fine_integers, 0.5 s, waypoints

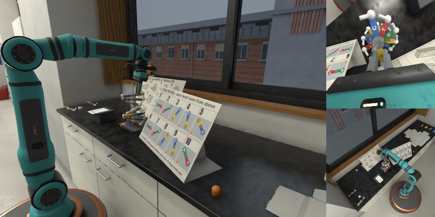R 582 47 1014, -17 3 -98, 18 98 0, 15. Base. Camera 55 -887 1231, 58 76 -28, 79 -61 -1
58152,4655,101415,-2668,-29522,-234,1493,0,0,0

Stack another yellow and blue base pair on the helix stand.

58087,4675,101689,-2666,-29528,-220,3193,0,3,0
